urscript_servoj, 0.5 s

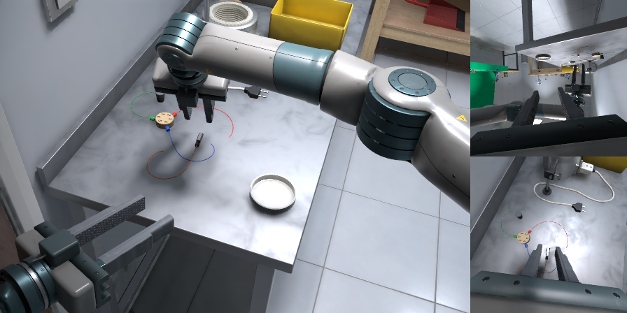R joints 89 0 -91 41 -115 83 -102, 866 -68 73, 34 -24 -91, -58 -82 0, 34. L joints 42 58 -47 119 114 -27 -39, 589 124 166, 36 -92 -16, 92 38 -11, 50. Torso joints 637. Camera 173 229 717, 61 -34 -71, -44 -90 6
servoj([1.5450, -0.0078, -1.5795, 0.7088, -2.0050, 1.4489, -1.7763]) # right
rq_move(188) # right
servoj([0.7275, 1.0190, -0.8227, 2.0707, 1.9922, -0.4743, -0.6800]) # left
rq_move(155) # left
set_torso([0.637])

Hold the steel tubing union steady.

servoj([1.5311, -0.0290, -1.5853, 0.6745, -2.0165, 1.4297, -1.7676]) # right
servoj([0.5239, 0.8728, -0.6140, 1.9706, 2.2453, -0.6162, -1.1445]) # left
